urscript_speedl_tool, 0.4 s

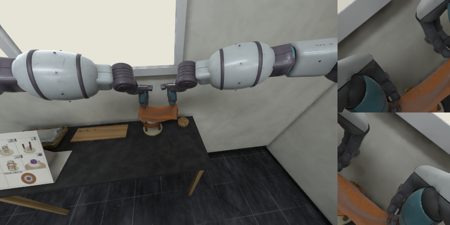R 22 409 533, 0 100 0, -25 0 97, 0, tips 22 52 151, 29 72 154, 6 69 153. L -142 408 514, -1 100 1, -7 1 -100, 0, tips 23 -50 152, 29 -71 154, 6 -68 153. Base. Head -5 42. Camera 694, 0 67 74, 100 0 0

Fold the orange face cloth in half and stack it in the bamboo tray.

speedl(in_tool([0.000, 0.000, 0.000, 0.00, 0.00, 0.00]), a=5) # right
rq_move(255) # right
set_thumb([0.000, 0.000, 0.000]) # right
set_index([0.000, 0.000, 0.000]) # right
set_middle([0.000, 0.000, 0.000]) # right
speedl(in_tool([0.000, 0.000, 0.000, 0.00, 0.00, 0.00]), a=5) # left
rq_move(255) # left
set_thumb([0.000, 0.000, 0.000]) # left
set_index([0.000, 0.000, 0.000]) # left
set_middle([0.000, 0.000, 0.000]) # left
set_base([0.004, 0.113, 0.002])
set_head([0.00, 0.00])
